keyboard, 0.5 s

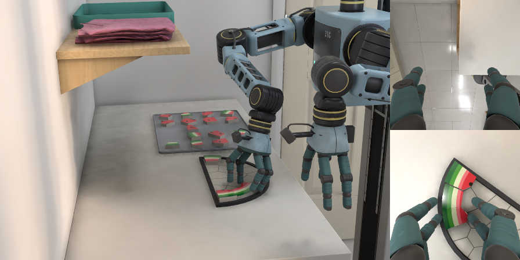R 121 568 1264, -24 94 -23, -69 0 73, 60, tips 19 -38 131, 19 37 131, -19 33 133, -19 -33 133. L 244 440 945, 0 100 0, -12 0 99, 112, tips 19 66 131, 19 -66 131, -19 -66 131, -19 66 131. Base. Camera 602, -1 32 95, 100 2 0

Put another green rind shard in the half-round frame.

R> x2 thumb 0 2 0 index 0 -1 0 middle 0 3 -1 ring 0 -2 -2
